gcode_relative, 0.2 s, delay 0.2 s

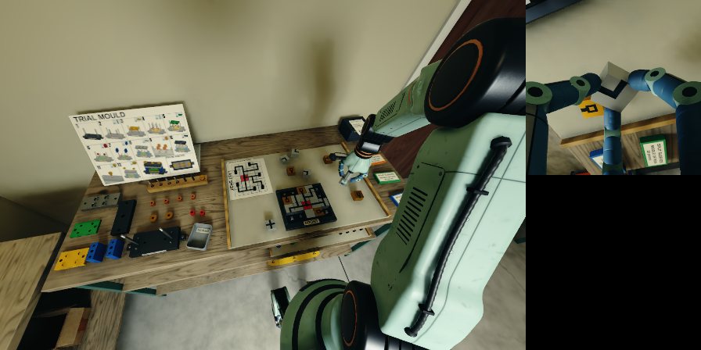R 397 -210 90, 1 0 -100, 66 -75 0, 32, tips 0 -22 145, 22 12 147, -23 12 147. Base. Camera 44 197 682, 58 -11 -80, -18 -98 0

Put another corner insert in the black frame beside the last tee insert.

G91 G1 X-25.9 Y29.4 Z-1.4 A-0.2 B-0.2 C-10.3 S17.1
M100 (thumb) 0.0 -0.9 0.7
M100 (index) -0.3 0.9 -0.2
